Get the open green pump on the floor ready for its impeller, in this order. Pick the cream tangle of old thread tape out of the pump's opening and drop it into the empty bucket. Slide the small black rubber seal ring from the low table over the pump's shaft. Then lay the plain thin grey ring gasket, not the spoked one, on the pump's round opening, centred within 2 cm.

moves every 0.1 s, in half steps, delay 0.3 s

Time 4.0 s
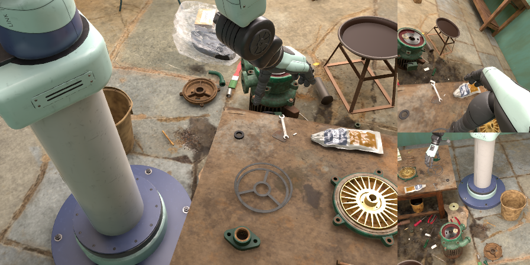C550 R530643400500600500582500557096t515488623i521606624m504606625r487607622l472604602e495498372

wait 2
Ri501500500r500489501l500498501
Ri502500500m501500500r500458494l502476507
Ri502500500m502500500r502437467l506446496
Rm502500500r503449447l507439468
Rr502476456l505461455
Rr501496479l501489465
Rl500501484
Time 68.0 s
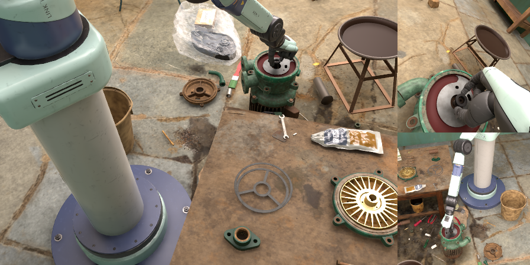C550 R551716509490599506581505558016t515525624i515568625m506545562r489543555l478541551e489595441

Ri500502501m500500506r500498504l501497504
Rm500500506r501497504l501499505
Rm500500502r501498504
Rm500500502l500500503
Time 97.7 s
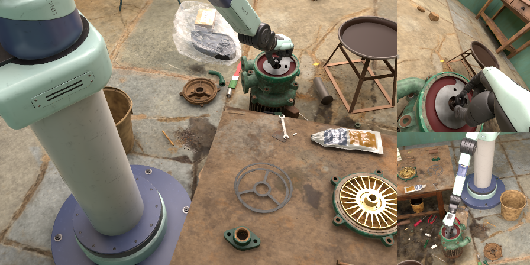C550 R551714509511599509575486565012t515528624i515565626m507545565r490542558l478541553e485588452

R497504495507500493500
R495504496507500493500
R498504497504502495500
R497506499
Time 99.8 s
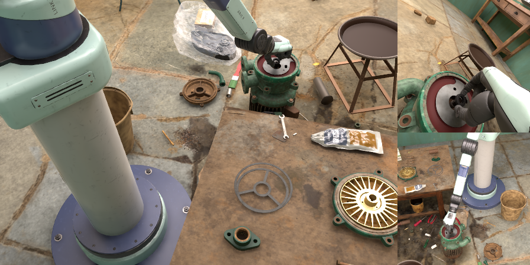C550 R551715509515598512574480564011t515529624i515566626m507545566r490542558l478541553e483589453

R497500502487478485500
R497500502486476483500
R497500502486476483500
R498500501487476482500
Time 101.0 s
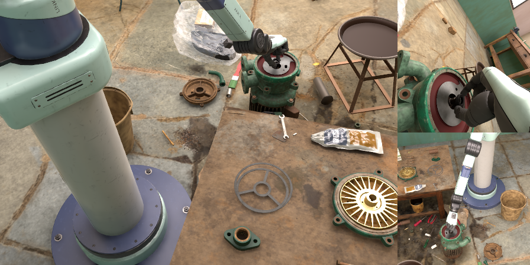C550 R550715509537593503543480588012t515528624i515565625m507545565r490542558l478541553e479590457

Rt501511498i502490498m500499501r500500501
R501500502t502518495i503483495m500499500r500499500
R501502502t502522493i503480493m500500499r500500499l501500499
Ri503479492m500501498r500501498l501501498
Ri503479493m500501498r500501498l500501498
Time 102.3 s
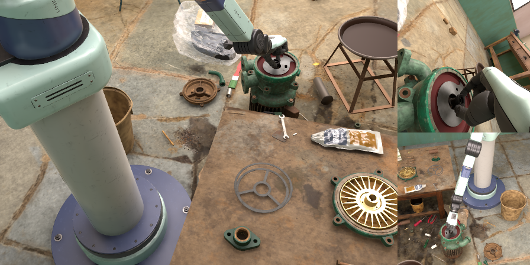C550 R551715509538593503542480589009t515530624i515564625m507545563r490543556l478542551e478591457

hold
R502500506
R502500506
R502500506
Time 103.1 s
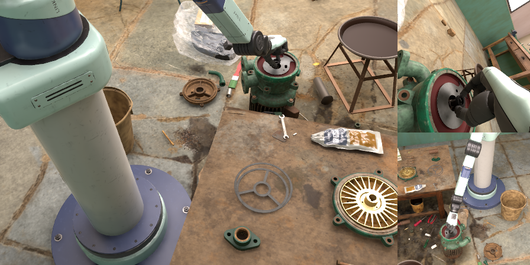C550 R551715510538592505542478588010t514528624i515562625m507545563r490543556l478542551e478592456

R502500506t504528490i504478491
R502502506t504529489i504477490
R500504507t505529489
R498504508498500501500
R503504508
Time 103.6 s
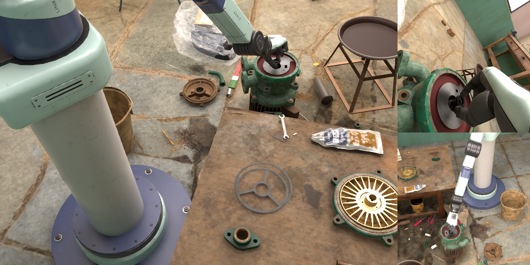C550 R551715510538592505542478588010t514528624i515562625m507545563r490543556l478542551e478592456

R506504505
R503506508498498501500
R498506508t507530489i504480492
R500506507
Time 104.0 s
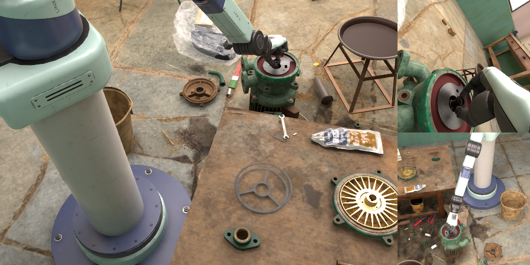C550 R551716510538593504542479588009t513528624i516560624m507545563r490543556l478542551e478593456

R505506504500500500500
R503506505
R499506506
Rt509531489
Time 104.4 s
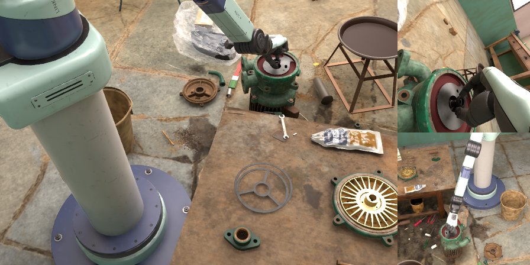C550 R551716510537593503541480589010t512527624i518560624m507545563r490543556l478542551e478593456

Rt510532488i500480492
hold
hold
Rt510532488i503481493
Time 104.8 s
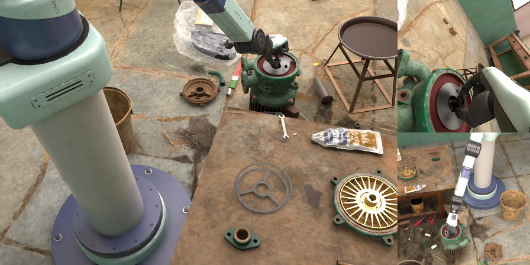C550 R551716510537593503542480589011t512526624i519560624m507545563r490543556l478542551e478593456

R502506506500500500500
hold
R501506509498500501500
R502506510497500502500
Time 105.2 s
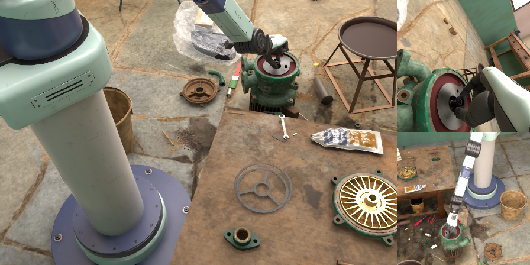C550 R551716510537593503542480589012t514526624i516561624m507545563r490543556l478542551e478593456

R504506512493500505500t503531489i504476490
R504506512492500506500
R502508510491500504500
R500508510489500505500
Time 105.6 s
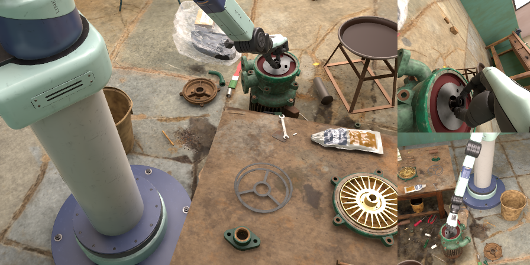C550 R551716510537593501542482589012t514525624i516560624m507545563r490543556l478542551e478593456

R500506507489500505500t514532490i496483492
Rt517532490
hold
hold
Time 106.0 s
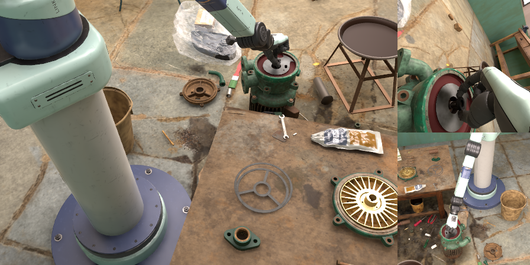C550 R552716511534594496542488590009t504525623i524555623m507545563r490543556l478542551e478593455

Rt515533490i503483493
hold
Rt514531490i503485493
R495506503t513530491i502485494
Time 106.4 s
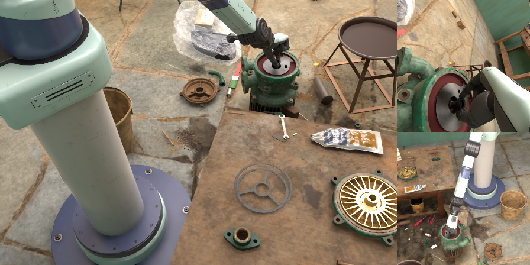C550 R552716511533594493542492590012t508523624i516557624m507545563r490543556l478542551e479593455

R494506502i501486494
R491508501504500499500t511529491
R491508501t511528492i502486494
R488508501506500498500
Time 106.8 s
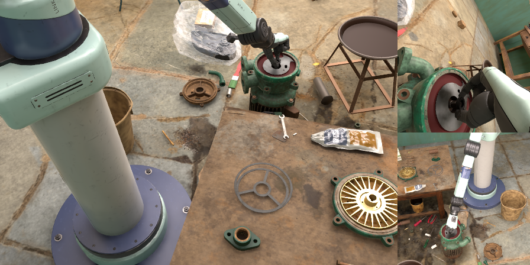C550 R552716511533594492542492590013t511523625i518557624m507545563r490543556l478542551e479593455

R488508501
hold
Rt511525493i503482493
hold
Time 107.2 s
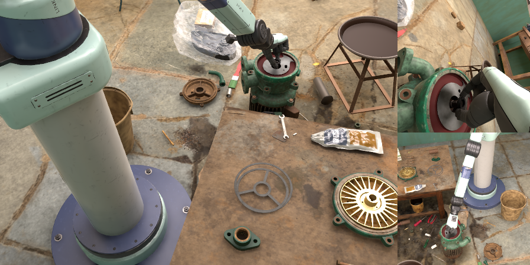C550 R551716511533594494542491590012t511525624i516560624m507545563r490543556l478542551e478592456

hold
R494506502t511524493
R494502499
R496500498
R498500497t510523494
R498500497
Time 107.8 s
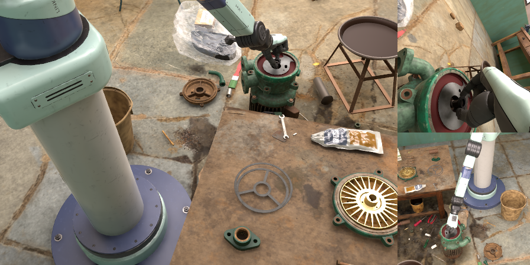C550 R551716511534594495542489590012t510526624i516561624m507545563r490543556l478542551e478592456

R498500497t506517496i502485495
Rt501505499i501494499
Rt499498500i500500499
Rt499496500i500502500
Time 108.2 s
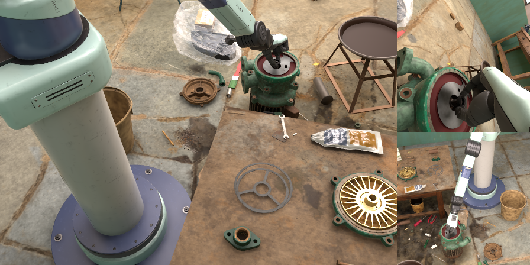C550 R551716510534594495542489590011t512527624i515563625m507545563r490543556l478542551e478591457

Rt500494500i500503500
Rt502495500i500506500m500500502r500498503l501498502
Rt503498500i500506500m500498507r500497504l500499503
Ri500504500m499499509r500498506l501498506
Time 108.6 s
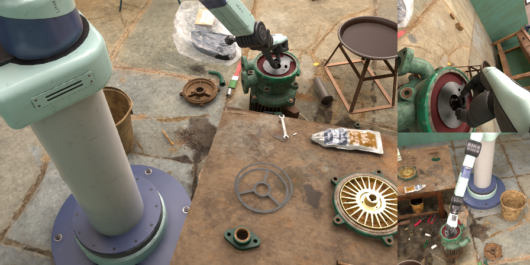C550 R551716510533594495542489590015t511525624i515566625m507545563r490543556l478542551e478591457

Rt502501500i500501500m499499507
Rm500500504l500500502
Rm500500502r500500502l500500502
Rm500501502r500500502
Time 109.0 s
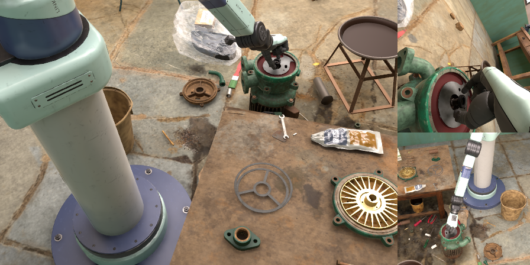C550 R550716510533594495542489590021t514521624i515572625m506543571r490540561l478540556e478591457

Rr500500502l501499502
Rr500500502
hold
Rl500500501
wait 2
R500490500
R500480500
R500470500501502502500
R500470500502504503500
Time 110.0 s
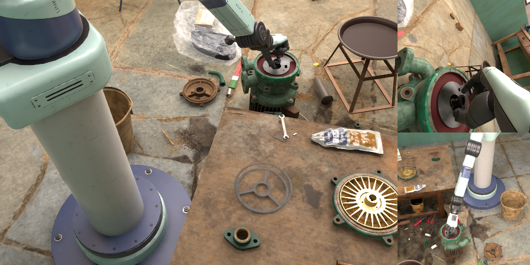C550 R551716510533594495542489590020t515522624i515572625m506544574r490540566l478539560e478591457

R500476500504510509500
R502484499507518517500
R504490499508524522500
R504492499510526525500
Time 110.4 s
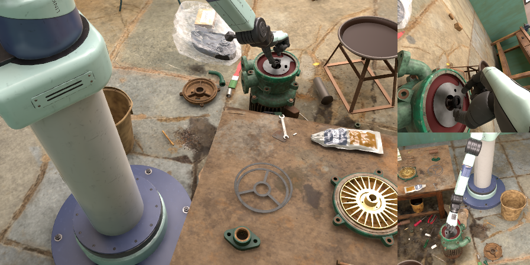C550 R551712510533594496543489589020t515522624i515572625m506544574r490540566l478539560e479585459

R503492501510526525500
R503492498510526525500
R502492499510526522500
R502494499509522520500
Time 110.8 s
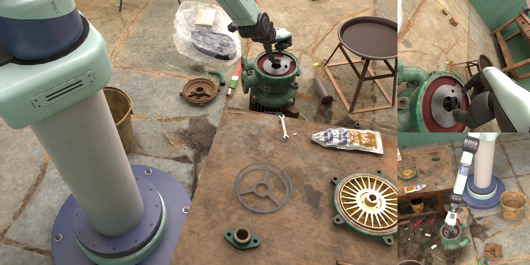C550 R550710510521598497555491583020t515522624i515572625m506544574r490540566l478539560e484582457

R502496499506516515500
R502498499505510511500
hold
R500498500501502502500
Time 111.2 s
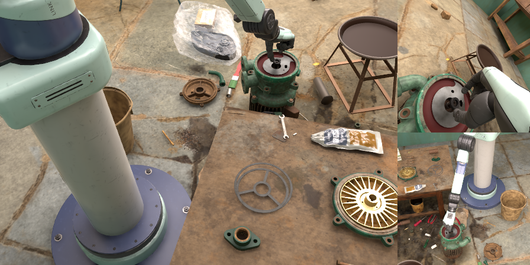C550 R550708510507600500569495573020t515522624i515572625m506544574r490540566l478539560e489580452

hold
hold
hold
hold
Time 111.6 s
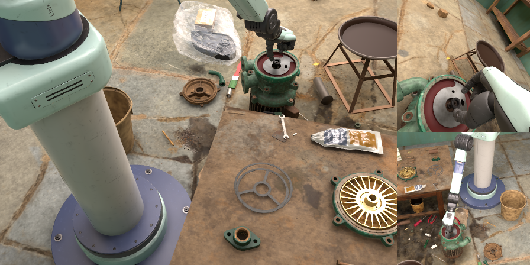C550 R550708510502600502572497569020t515522624i515572625m506544574r490540566l478539560e491580449

Rt500497501i500505501m500500504
Rt500486502i501516502m499503521
Rt500475501i503525501m498525543
Rt501472498i507527498m499548545
Rt501479497i506518497m500557528
Ri506509497m502540508
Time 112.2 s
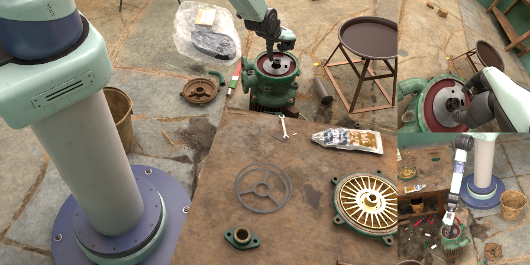C550 R550708510502600502572497569028t514518625i515578627m506543581r490540566l478539560e491579450

Ri503503499m502520500
hold
Rt500505501i500493501m500496499
Rt500509501i500491501m500495499
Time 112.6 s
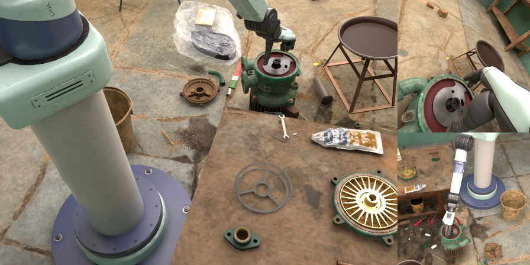C550 R550708510502600502572497569096t515489623i522605625m505600626r490540566l478539560e491579450

Rm500495500
Rt500506500i500494500m500494500
Rt499506500i500494500m500494500
Rt499506500i500494500m500495500
